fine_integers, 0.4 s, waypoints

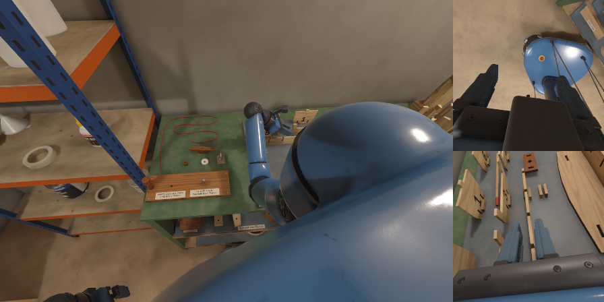R 361 -627 1004, -45 -68 -58, -84 55 1, 22. L 270 281 874, 0 0 -100, 0 -100 0, 94. Base. Head -38 53. Camera 89 -46 1602, 47 -37 -80, -62 -79 0
36132,-62702,100426,10672,-19711,5444,2248,27025,28060,87389,31415,10,12,9400,0,0,0,-6634,9239

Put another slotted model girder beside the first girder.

34488,-65276,97241,10609,-19669,5568,2248,27026,28087,87387,31414,11,14,9400,1,7,1,-6626,9240
